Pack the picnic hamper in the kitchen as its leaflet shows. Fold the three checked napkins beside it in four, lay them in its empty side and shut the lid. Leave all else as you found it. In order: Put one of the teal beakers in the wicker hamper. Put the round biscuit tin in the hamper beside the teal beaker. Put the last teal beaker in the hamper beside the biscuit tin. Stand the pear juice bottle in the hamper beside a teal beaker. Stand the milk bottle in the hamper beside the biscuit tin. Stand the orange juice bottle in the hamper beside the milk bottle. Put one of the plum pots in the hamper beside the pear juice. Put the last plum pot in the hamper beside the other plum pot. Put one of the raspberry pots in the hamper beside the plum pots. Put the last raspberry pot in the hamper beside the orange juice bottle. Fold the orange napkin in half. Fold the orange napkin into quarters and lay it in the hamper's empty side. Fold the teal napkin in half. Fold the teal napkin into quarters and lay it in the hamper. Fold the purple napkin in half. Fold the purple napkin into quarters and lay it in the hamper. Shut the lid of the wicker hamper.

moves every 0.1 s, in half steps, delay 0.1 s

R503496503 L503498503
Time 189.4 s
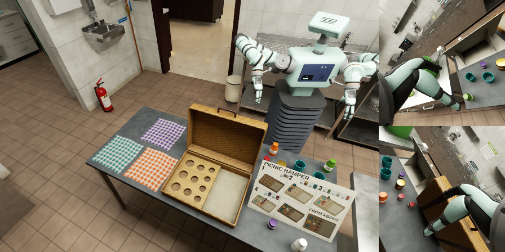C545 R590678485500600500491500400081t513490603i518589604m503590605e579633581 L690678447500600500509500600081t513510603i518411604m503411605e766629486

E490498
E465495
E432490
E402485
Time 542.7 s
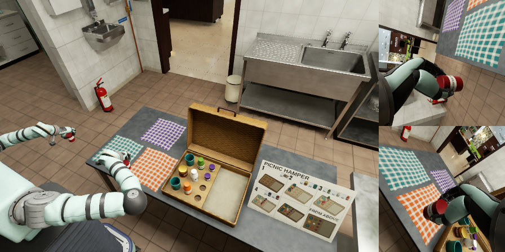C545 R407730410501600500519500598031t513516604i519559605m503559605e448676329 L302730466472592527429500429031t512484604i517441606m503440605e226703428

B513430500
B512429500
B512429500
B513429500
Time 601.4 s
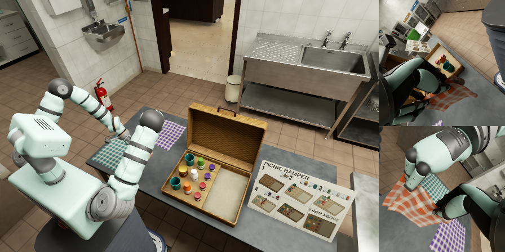C545 R425722441500600500410500544000t515531605i519542606m506539605e462627383 L416722423500600500411500545000t512471605i518459605m504459606e359617428

B500489500
B500482500
B501474500
B501466500
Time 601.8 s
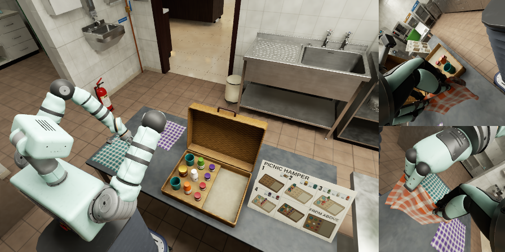C545 R428722439500600500410500544000t515531605i519542606m506539605e466627381 L419722421501600500410501545000t512471605i518459605m504459606e363617426

B501459500
B501454500
B501448500
B501443500
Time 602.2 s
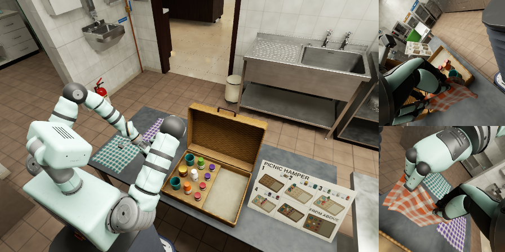C545 R448722430500600500410500544000t515531605i519542606m506539605e482627374 L439722412500600500411500545000t512471605i518459605m504459606e379617419

B501439500
B501436500
B501433500
B501431500
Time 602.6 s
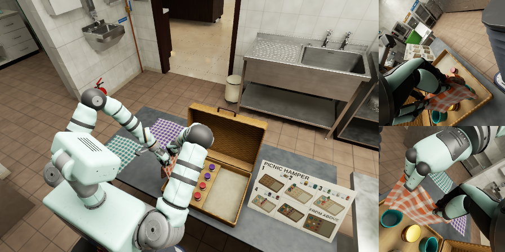C545 R472722418500600500410500544000t515531605i519542606m506539605e505627362 L463722400500600500410500545000t512471605i518459605m504459606e403617407

B501431500
B501431500
B502431500
B502433500
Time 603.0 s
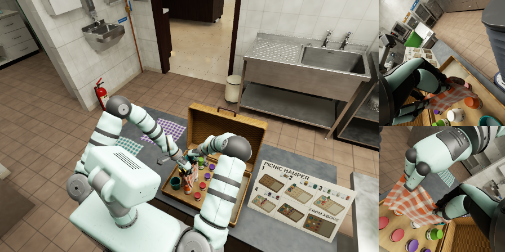C545 R501722404500600500410500544000t515531605i519542606m506539605e533627348 L492722386500600500410500545000t512471605i518459605m504459606e430617393

B501436500
B501439500
B501444500
B501449500
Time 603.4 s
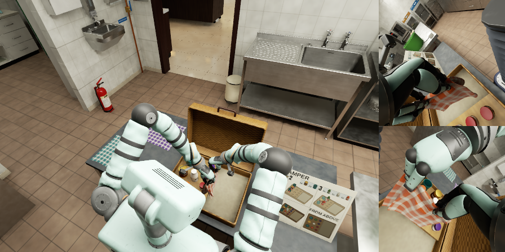C545 R526722391500600500410500544000t515531605i519542606m506539605e559627336 L517722374500600500410500545000t512471605i518459605m504459606e456617381

B501454500
B501461500
B500468500
B500475500
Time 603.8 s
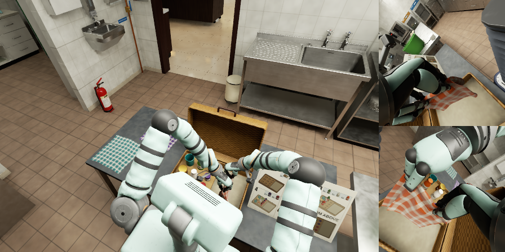C545 R542722384500600500410500544000t515531605i519542606m506539605e578627327 L533722366500600501411500545000t512471605i518459605m504459606e475617372

L492498499 B500482500
B500490500
hold
hold
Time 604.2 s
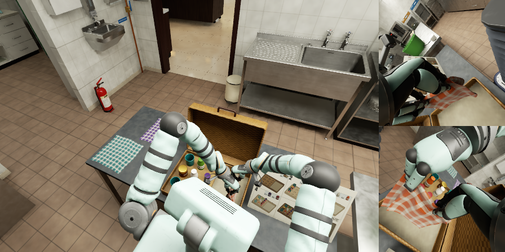C545 R550722380500600500410500544000t515531605i519542606m506539605e585627323 L541722362500600501411500545000t512471605i518459605m504459606e482616368

R496498501 L494498499
hold
L502498496
hold
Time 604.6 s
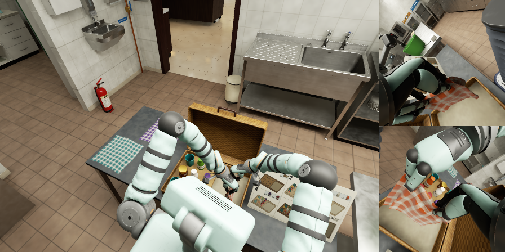C545 R549722380500600500410500544000t515531605i519542606m506539605e585627323 L540722363500600500410500545000t512471605i518459605m504459606e482616368

hold
hold
hold
hold
